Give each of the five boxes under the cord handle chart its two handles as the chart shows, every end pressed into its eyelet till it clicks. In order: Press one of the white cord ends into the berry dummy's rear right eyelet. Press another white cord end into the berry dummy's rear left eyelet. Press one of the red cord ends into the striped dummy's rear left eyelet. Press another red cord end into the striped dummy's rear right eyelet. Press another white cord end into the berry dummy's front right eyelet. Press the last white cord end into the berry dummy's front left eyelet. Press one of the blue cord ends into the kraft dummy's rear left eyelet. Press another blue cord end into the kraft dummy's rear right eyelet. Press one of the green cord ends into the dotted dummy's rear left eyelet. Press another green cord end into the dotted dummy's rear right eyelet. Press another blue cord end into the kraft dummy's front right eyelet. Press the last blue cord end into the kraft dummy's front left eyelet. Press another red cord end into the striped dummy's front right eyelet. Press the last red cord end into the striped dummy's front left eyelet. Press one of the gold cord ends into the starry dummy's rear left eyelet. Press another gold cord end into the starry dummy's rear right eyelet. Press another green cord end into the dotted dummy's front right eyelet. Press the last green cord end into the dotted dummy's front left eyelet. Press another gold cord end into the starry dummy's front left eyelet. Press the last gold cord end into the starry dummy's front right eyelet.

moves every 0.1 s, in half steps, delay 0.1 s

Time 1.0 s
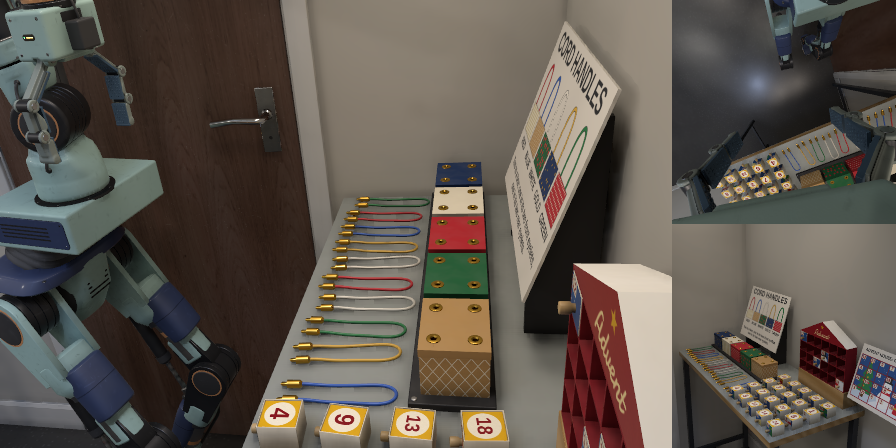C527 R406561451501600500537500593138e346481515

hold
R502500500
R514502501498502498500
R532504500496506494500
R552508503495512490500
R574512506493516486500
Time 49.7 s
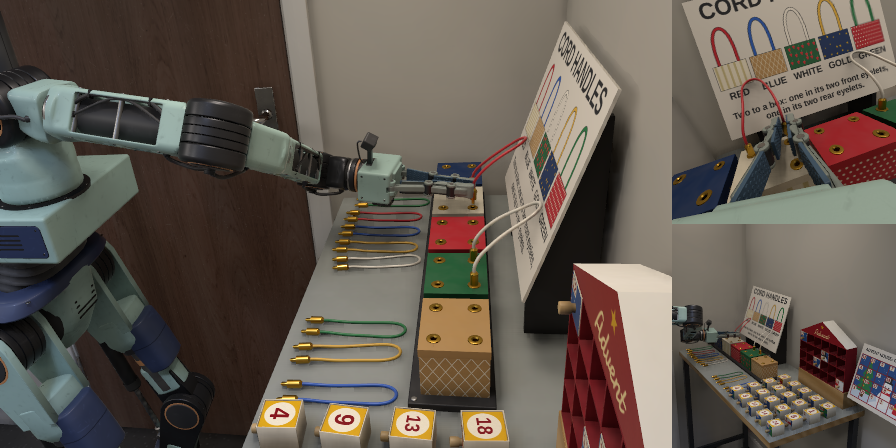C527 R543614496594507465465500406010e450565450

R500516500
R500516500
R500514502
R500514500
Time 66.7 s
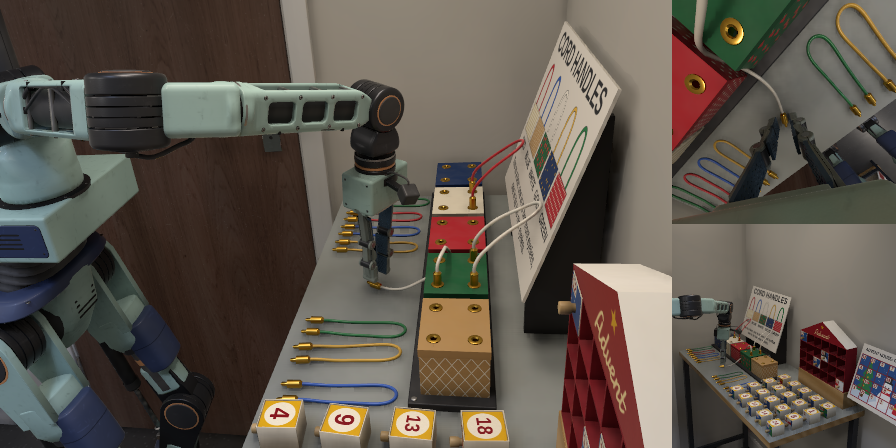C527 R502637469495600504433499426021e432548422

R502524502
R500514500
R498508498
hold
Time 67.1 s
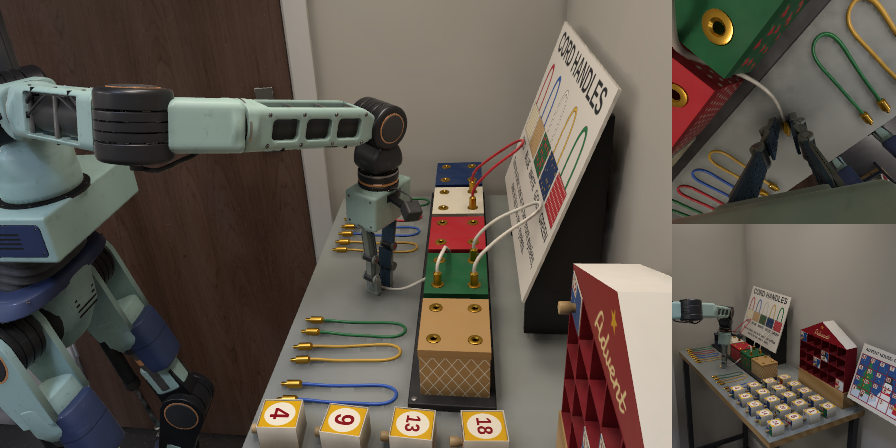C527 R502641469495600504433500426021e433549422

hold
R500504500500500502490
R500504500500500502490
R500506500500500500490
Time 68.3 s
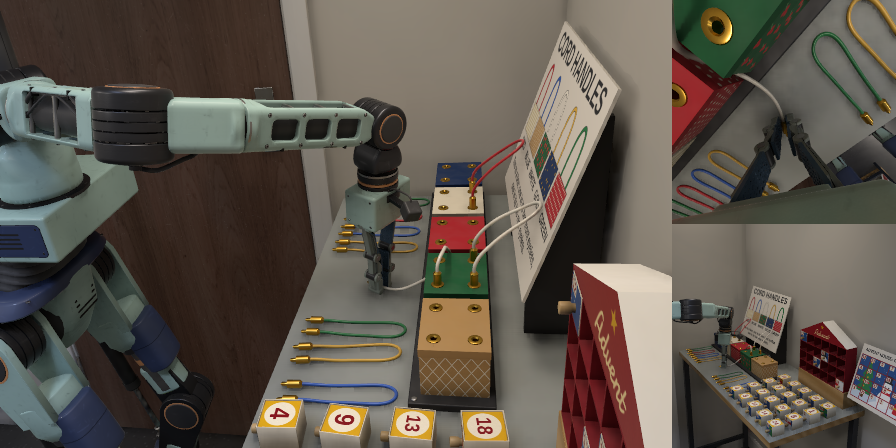C527 R502639468496600503433500425010e432546422

R496426494476484473500e473432485
R496416494474482467500
R498412492474480463500
R498412492474480461500
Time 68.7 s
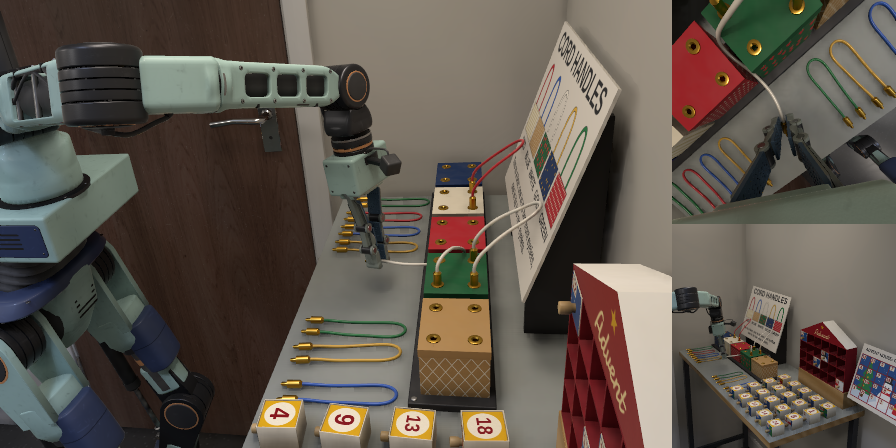C527 R502623467519597487443500418010e424530419

R497412490476480459500e449428489
R497414488478480459500e445440487
R501418486480480459500e445450487
R513418483482480457500e445460485
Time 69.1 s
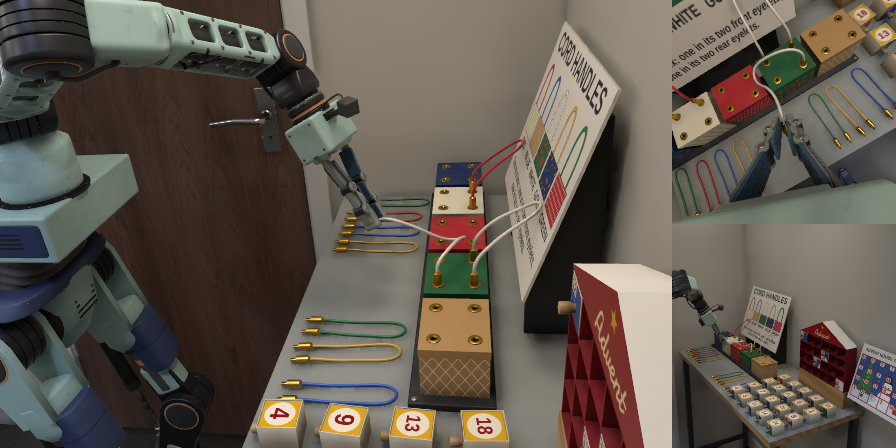C527 R501604465550583476456500410010e413516416

R527426478484480455500e449480479
R548448469484480455500e464512472
R564474464485480455500
R572504464489480453500
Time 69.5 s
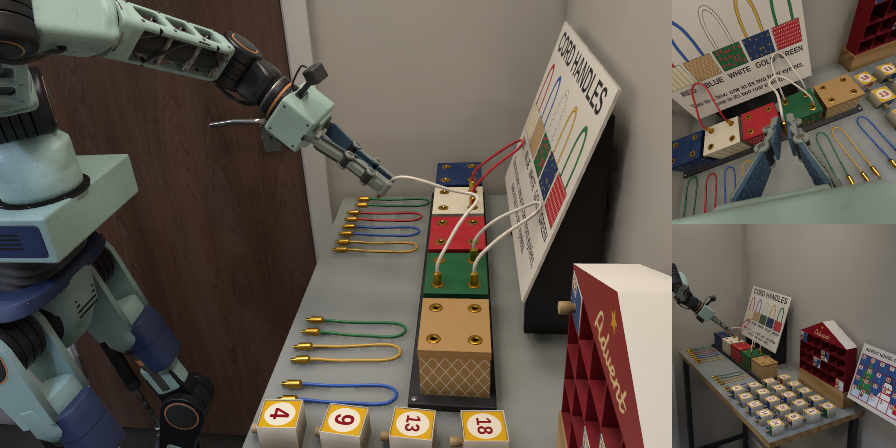C527 R509590459577559476471500404010e405517411

R568532466491480452500
R549558473491480454500
R525576483494482456500
R508578492496484460500
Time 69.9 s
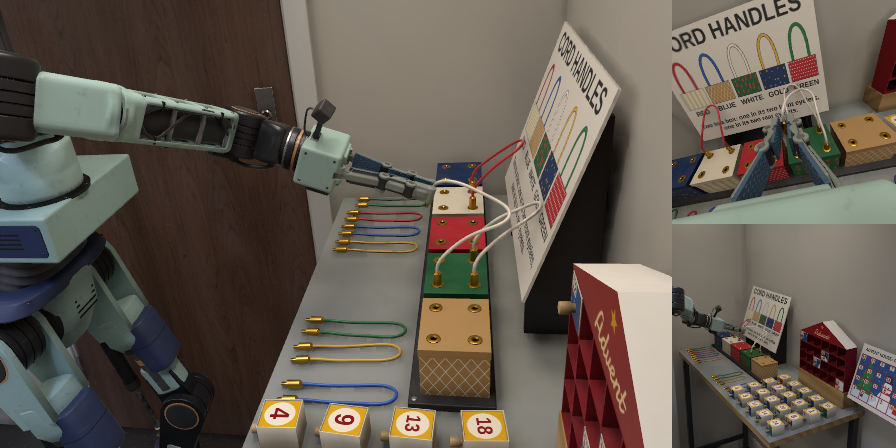C527 R521598453595528486485500401010e402546401

R502572496498486466500
R500558500499490478500
R498542500
R498526500
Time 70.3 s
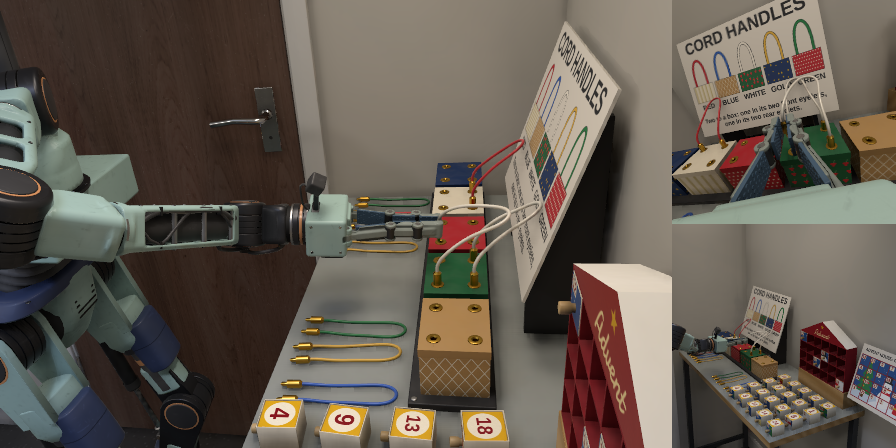C527 R521612452600507494494500400010e397568400

R500514498
R500508500
R500504500
hold
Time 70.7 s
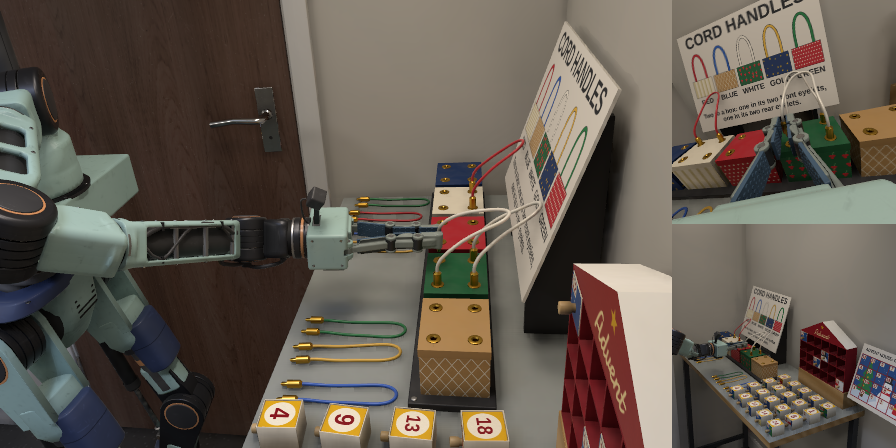C527 R521614452600508494494500400010e397569400

hold
R500504500
R502508498
R502512498500500498500
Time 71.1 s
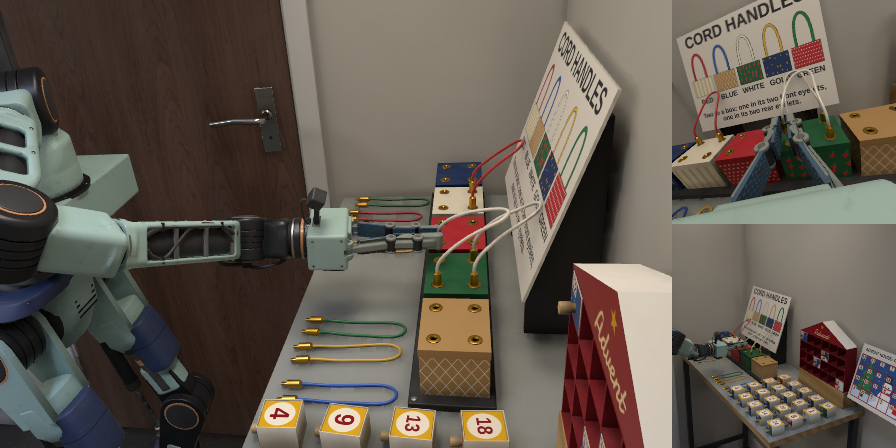C527 R521615452600508494494500400010e397570400

R500516500
R500518500
R500520500
R500518500
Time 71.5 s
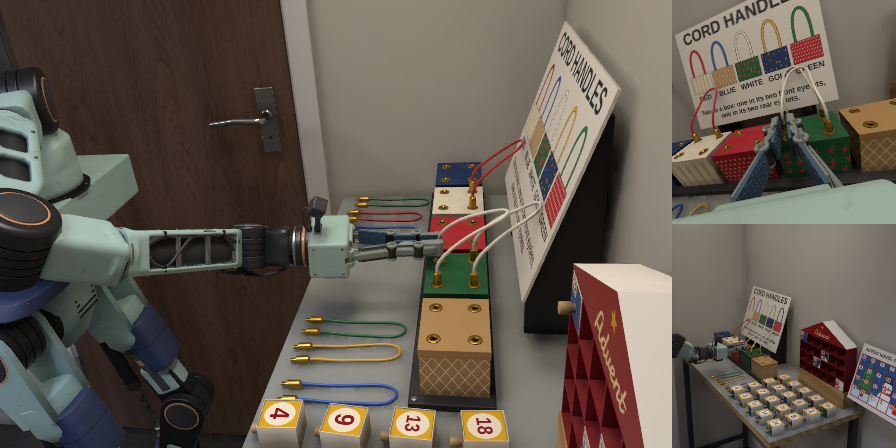C527 R521619452600507494494500400010e397573401

R500516500
R500516500
R500518500
R500520500
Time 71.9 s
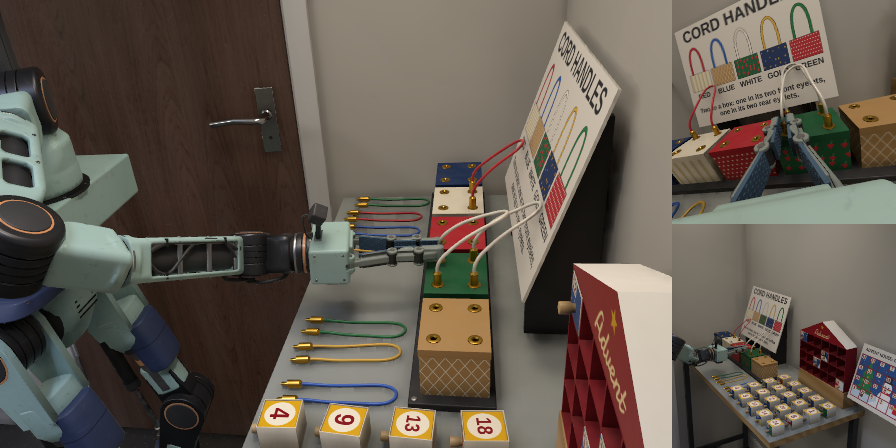C527 R521620452600505494494500400010e397576401

R500520500500500506500
hold
hold
R500512498
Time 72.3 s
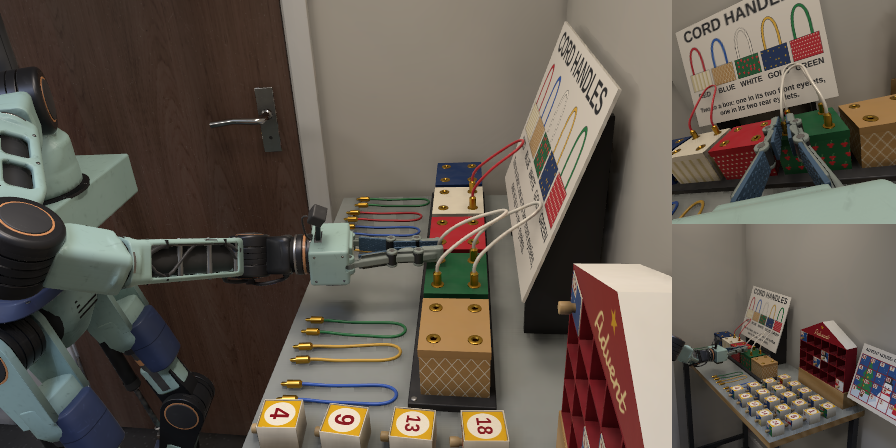C527 R521620452600505494494499400010e397575401

R500504500
R500500500
R500496500
hold
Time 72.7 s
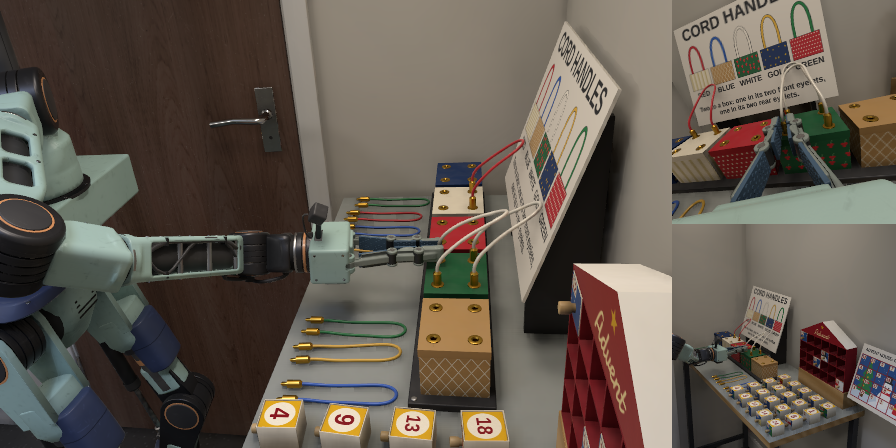C527 R521620452600507494494499400010e397574401

hold
R500500498
R500502498500500500510
hold
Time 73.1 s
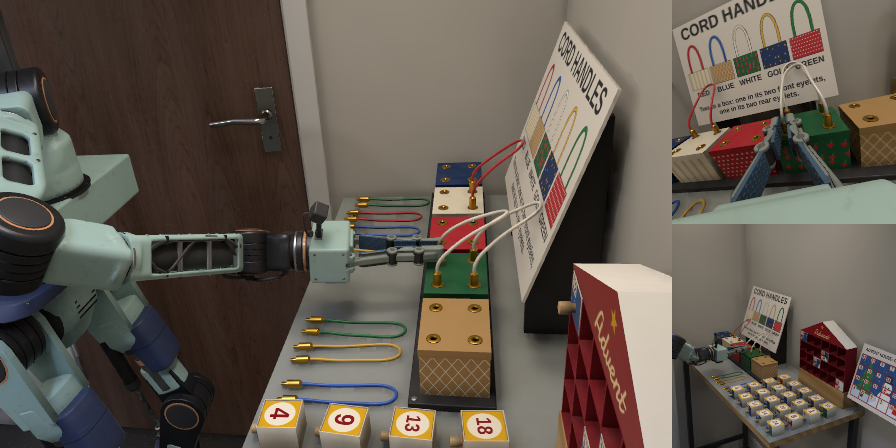C527 R521620452600507494494500400010e397574401

hold
hold
hold
hold
R482494501502500502500
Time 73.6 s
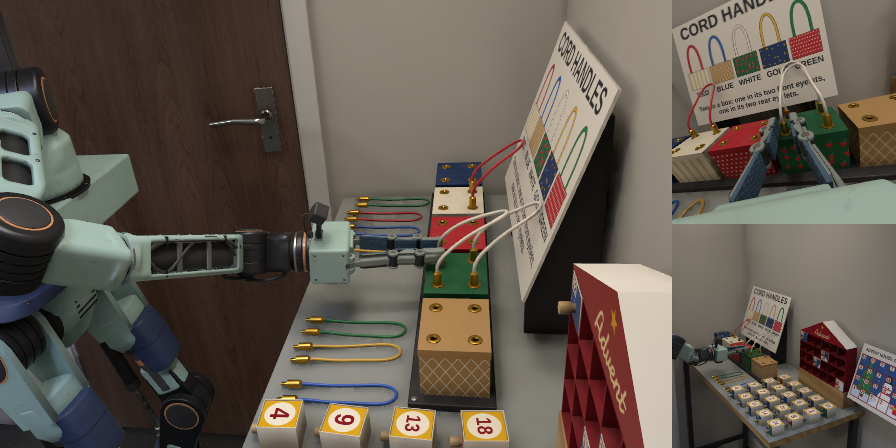C527 R521620452600507494494500400021e397574401

R462486500502504508500
R446480493501512522500
R439482487498518538500
R439490475497524548500
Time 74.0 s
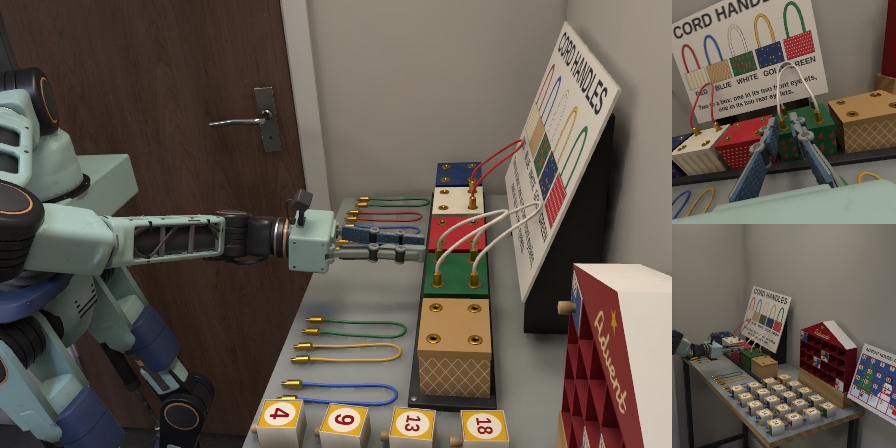C527 R511617450597523487487499401020e395562398

R438498465495526550500
R438504457493526552500
R439506453491522555500
R439506451493516556500
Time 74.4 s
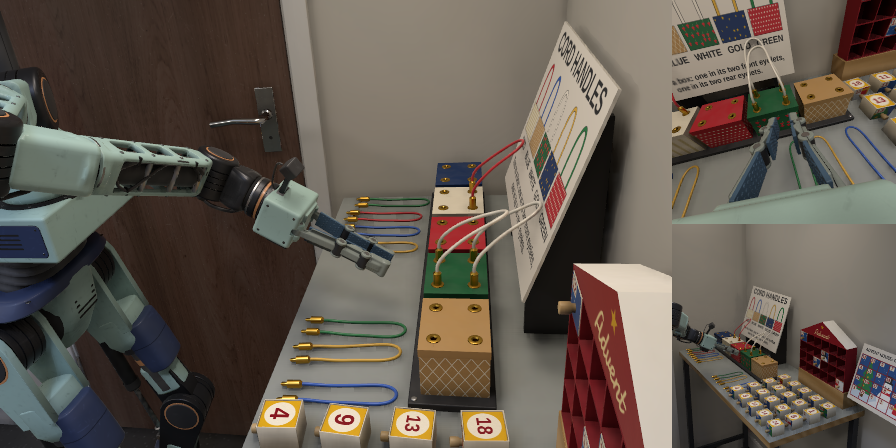C527 R498617442578555469472486405020e397538400

R435506447497512558500
R435508445503506558500
R437510443511500557500e461410524
R439514443519496555500e459440516
